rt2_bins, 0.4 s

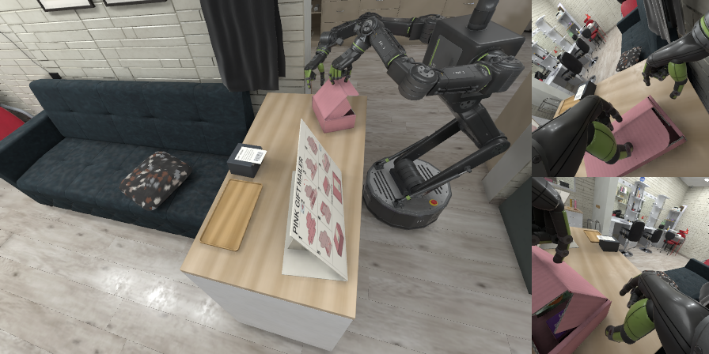R 607 -139 107, 0 44 -90, 90 40 19, 40, tips 15 9 125, 15 84 125, 6 43 74, -10 40 66, -21 39 59. L 526 -25 174, 0 1 -100, -100 -5 0, 26, tips 15 -19 124, 15 -75 125, 7 -43 74, -10 -40 66, -22 -39 60. Base. Camera 852 985 761, 5 -65 -75, -99 7 -13

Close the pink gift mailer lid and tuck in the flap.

0 147 150 104 88 122 190 150 128 128 128 128 128 128 128 128 128 128 128 128 128 128 128 128 128 128 128 128 128 187 128 128 128 128 128 128 128 128 128 128 128 128 128 128 128 128 128 128
